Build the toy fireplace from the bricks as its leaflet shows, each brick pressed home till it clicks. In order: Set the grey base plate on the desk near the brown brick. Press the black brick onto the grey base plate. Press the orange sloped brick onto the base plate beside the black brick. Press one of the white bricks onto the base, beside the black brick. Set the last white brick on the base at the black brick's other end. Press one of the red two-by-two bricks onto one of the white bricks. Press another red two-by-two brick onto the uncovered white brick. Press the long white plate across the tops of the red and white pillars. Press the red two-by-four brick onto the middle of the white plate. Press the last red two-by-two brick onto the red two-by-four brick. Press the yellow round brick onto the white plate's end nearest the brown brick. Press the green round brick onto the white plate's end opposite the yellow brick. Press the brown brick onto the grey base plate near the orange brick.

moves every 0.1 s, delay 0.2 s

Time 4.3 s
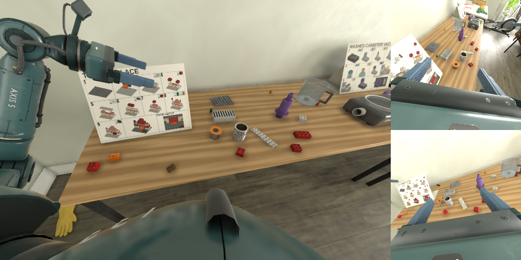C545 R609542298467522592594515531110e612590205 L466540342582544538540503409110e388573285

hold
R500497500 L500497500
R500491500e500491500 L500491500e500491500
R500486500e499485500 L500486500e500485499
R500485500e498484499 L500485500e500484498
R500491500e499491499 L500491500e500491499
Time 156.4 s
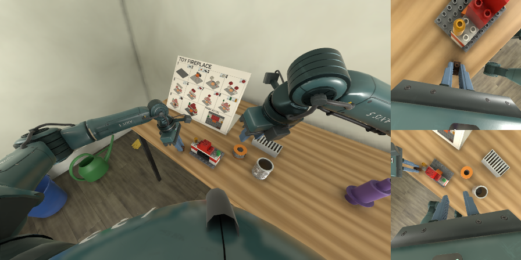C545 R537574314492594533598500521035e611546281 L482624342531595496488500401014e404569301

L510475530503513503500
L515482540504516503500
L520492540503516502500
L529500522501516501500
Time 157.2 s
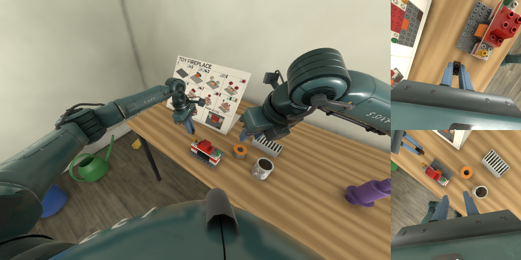C545 R537574314493594533598500521035e611546281 L497614358525596489453503412014e429563314

L517512490497508499500
L508509495
L502507498
hold
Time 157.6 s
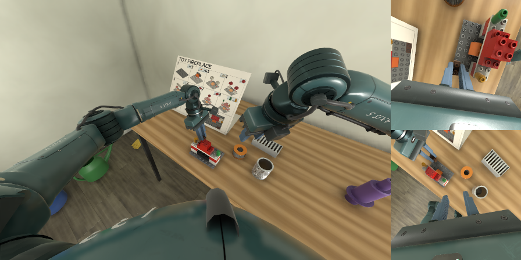C545 R537574314493594533598500521035e611546281 L507619352525595482441500419014e436565314

hold
hold
L499501500
L499501499
L499501499
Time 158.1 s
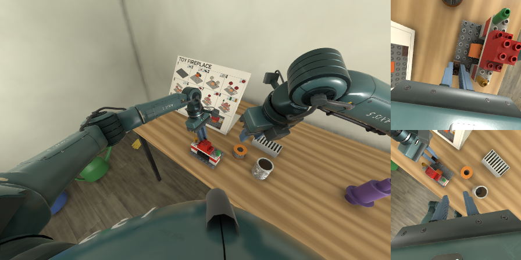C545 R537574314492594533598500521035e611546281 L507621352525595481440500420014e436566314

hold
hold
L500507499
L500513498
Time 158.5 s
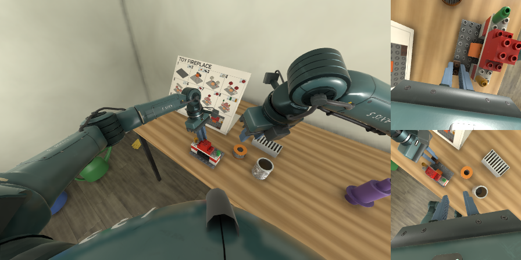C545 R537574314492594533598500521035e611546281 L507621352525595481440500420014e436566314

L500513499
L500514499
hold
L500508500
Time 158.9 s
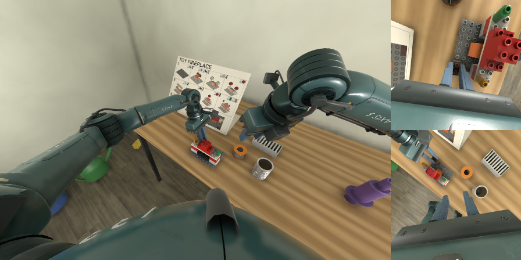C545 R537574314492594534598500521035e611546282 L507623352526595481440500420015e436567314

L500505500
L500502500
hold
hold
hold
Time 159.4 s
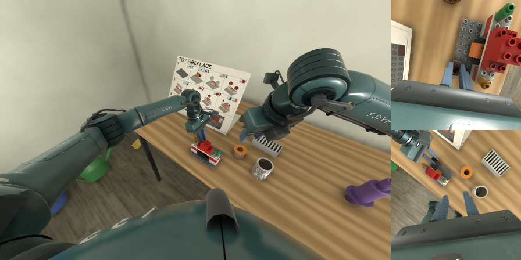C545 R537574314492594533598500521035e611546281 L507623352525595481440500420014e436567314

L500501500500500501520
L500500500
hold
hold
hold
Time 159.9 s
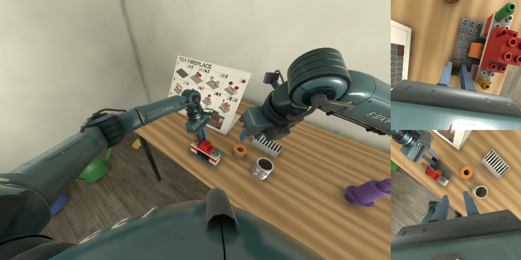C545 R537574314492594533598500521035e611546281 L507623351525595481440500420029e436567314

hold
hold
L500489500
L500478500501500500500
L500468500506496501500
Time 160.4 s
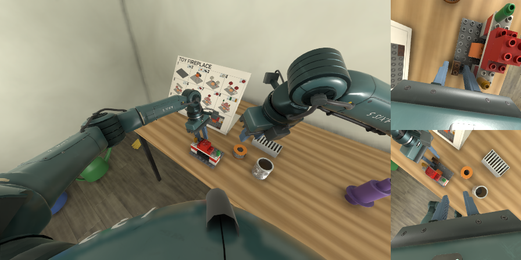C545 R537574314492594533598500521035e611546281 L507623351524595481440499420034e436567314

L498464498511492503500
L491460492514489504500
L484460485514488503500
L476463477511488502500
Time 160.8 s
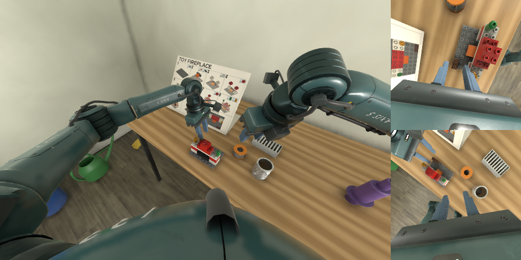C545 R537574314492594533598500521035e611546281 L506607350522597497448509415034e429560315

L470465472509487502500
L468466470507487502500
L468465470505487501500
L469463471505487500500
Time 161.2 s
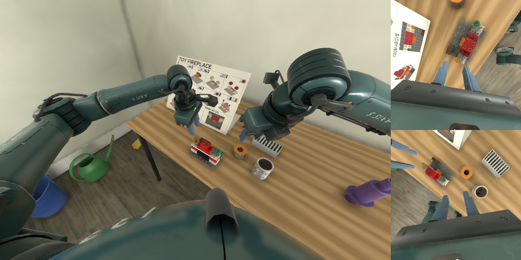C545 R537574314492594533598500521035e611546281 L496593341519597514462520410034e417555313

L470462472505487499500
L473462474505488499500
L475464476506489499500
L481472482505492499500
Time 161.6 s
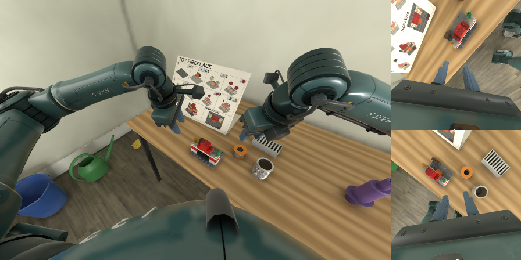C545 R537574314492594533598500521035e611546281 L483577329516595525480528406034e405548308

L488482489503495500500
L494491495501497500500e496490498
L499497498500499500500
hold
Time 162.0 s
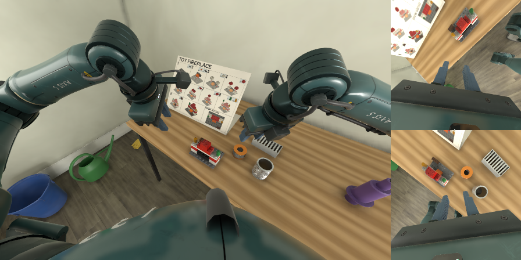C545 R537574314492594533598500521035e611546281 L476567322514593534490535407034e399542305

hold
L500500501500500500535
hold
hold
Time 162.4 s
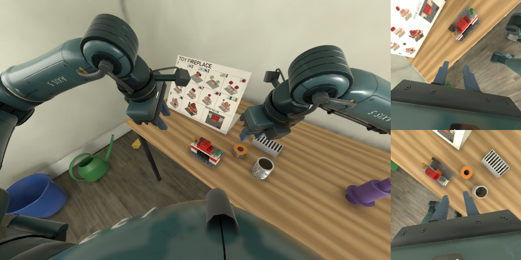C545 R537573314492594533598500521035e611545281 L476566322514593534491535407035e398540305

hold
hold
hold
hold
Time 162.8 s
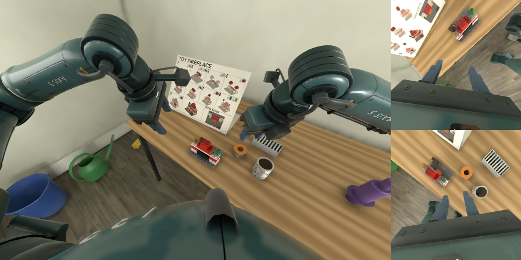C545 R537573314492594533598500521035e611545281 L476566322514593534491535407067e398540305

hold
hold
hold
hold
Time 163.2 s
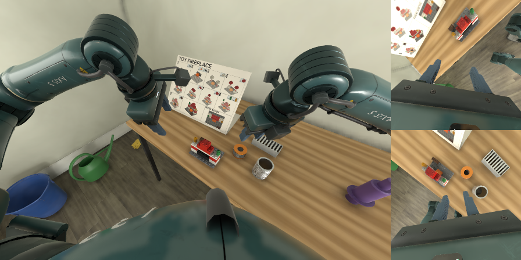C545 R537573314492594533598500521035e611545281 L476566322514593534491535407069e398540305

hold
hold
hold
hold
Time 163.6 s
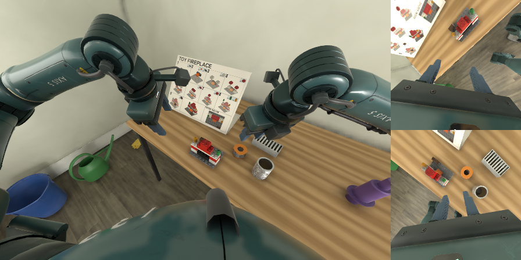C545 R537573314492594533598500521035e611545281 L476566322514593534491535407069e398540305

done
